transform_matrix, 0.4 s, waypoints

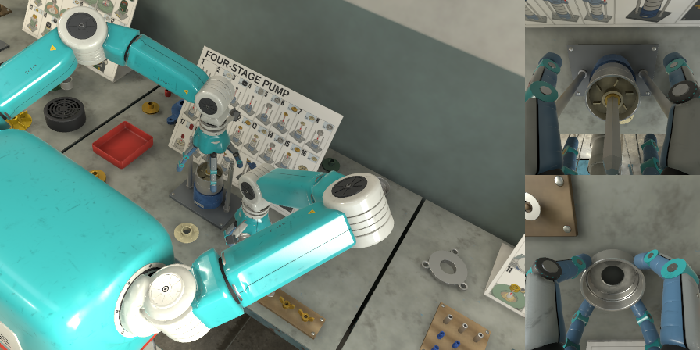R 383 -207 32, -1 0 -100, 70 72 0, 64, tips 0 -38 123, 39 0 123, 0 39 123, -38 0 123. L 439 -38 136, 0 0 -100, 71 -70 0, 126, tips 0 73 123, 73 0 123, 0 -72 124, -69 0 126. Base. Camera -220 -506 1004, 61 30 -74, 56 -82 13
right matrix: -0.717 0.697 -0.005 0.383 0.697 0.717 0.004 -0.207 0.006 -0.001 -1.000 0.032; gripper: 0.064; thumb: 0.000 -0.038 0.123; index: 0.039 0.000 0.123; middle: 0.000 0.039 0.123; ring: -0.038 0.000 0.123
left matrix: 0.702 0.712 0.001 0.439 0.712 -0.702 0.003 -0.038 0.003 -0.001 -1.000 0.136; gripper: 0.126; thumb: 0.000 0.073 0.123; index: 0.073 0.000 0.123; middle: 0.000 -0.072 0.124; ring: -0.069 0.000 0.126
base: 0.000 0.000 0.000

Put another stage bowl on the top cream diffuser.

right matrix: -0.717 0.697 -0.003 0.374 0.697 0.717 0.005 -0.167 0.006 0.001 -1.000 0.100; gripper: 0.049; thumb: 0.000 -0.033 0.122; index: 0.031 0.000 0.122; middle: 0.000 0.029 0.121; ring: -0.029 0.000 0.121
left matrix: 0.716 0.698 0.001 0.439 0.698 -0.716 0.002 -0.011 0.002 -0.001 -1.000 0.193; gripper: 0.104; thumb: 0.000 0.058 0.123; index: 0.059 0.000 0.124; middle: 0.000 -0.058 0.124; ring: -0.061 0.000 0.123
